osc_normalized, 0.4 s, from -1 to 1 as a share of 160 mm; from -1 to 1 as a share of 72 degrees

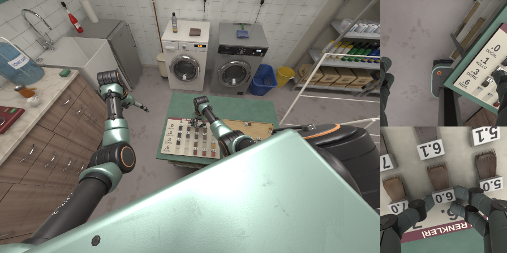R 518 -267 35, -4 6 -100, 66 75 2, 20, tips 0 -20 146, 12 20 147, -12 16 145. L 615 92 251, 0 0 -100, 0 -100 0, 126, tips 0 75 145, 12 -74 147, -12 -74 147. Base. Head -24 60. Camera 116 -28 829, 45 -20 -87, -41 -91 0

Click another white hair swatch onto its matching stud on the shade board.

[0.003, -0.002, 0.004, 0.000, 0.000, 0.000, 0.64, 0.000, -0.032, 0.007, 0.000, 0.046, 0.011, 0.000, 0.014, 0.000, 0.000, 0.000, 0.000, 0.000, 0.000, 0.000, -1.00, 0.000, 0.000, 0.000, 0.000, 0.000, 0.000, 0.000, 0.000, 0.000, 0.000, 0.000, 0.000, 0.000, 0.000]
